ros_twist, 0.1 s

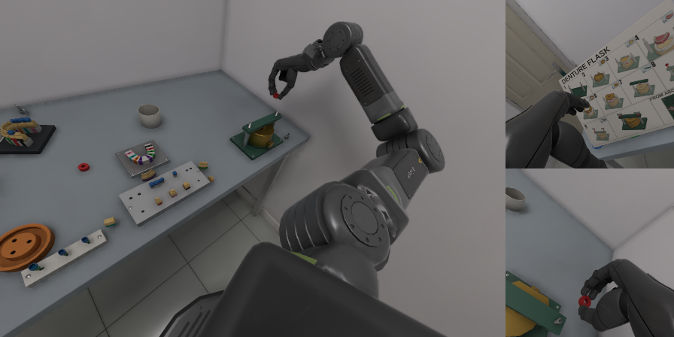R 329 -644 911, 5 -2 -100, 97 -23 5, 14, tips 15 32 124, 24 60 125, 7 62 126, -10 41 60, -22 40 55. L 397 361 970, 34 0 -94, -94 0 -34, 96, tips 15 12 123, 21 -106 124, 4 -106 125, -13 -107 122, -28 -104 102. Base. Head -60 43. Camera 153 -73 1201, 19 -63 -75, -84 -50 21

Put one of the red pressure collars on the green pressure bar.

right_twist: {linear: {x: -0.079, y: 0.058, z: -0.043}, angular: {x: 0.02, y: 0.00, z: -0.18}}
right_gripper: {position: 0.000}
right_thumb: {thumb_x: 0.000, thumb_y: 0.000, thumb_z: 0.000}
right_index: {index_x: 0.000, index_y: 0.000, index_z: 0.000}
right_middle: {middle_x: 0.000, middle_y: 0.000, middle_z: 0.000}
right_ring: {ring_x: 0.000, ring_y: 0.000, ring_z: 0.000}
right_little: {little_x: 0.000, little_y: 0.000, little_z: 0.000}
left_twist: {linear: {x: -0.005, y: 0.004, z: 0.001}, angular: {x: 0.00, y: 0.00, z: 0.00}}
left_gripper: {position: 0.096}
left_thumb: {thumb_x: 0.000, thumb_y: 0.000, thumb_z: 0.000}
left_index: {index_x: 0.000, index_y: 0.000, index_z: 0.000}
left_middle: {middle_x: 0.000, middle_y: 0.000, middle_z: 0.000}
left_ring: {ring_x: 0.000, ring_y: 0.000, ring_z: 0.000}
left_little: {little_x: 0.000, little_y: 0.000, little_z: 0.000}
cmd_vel: {linear: {x: 0.000, y: 0.000}, angular: {z: 0.00}}
head: {pan: 0.00, tilt: 0.00}
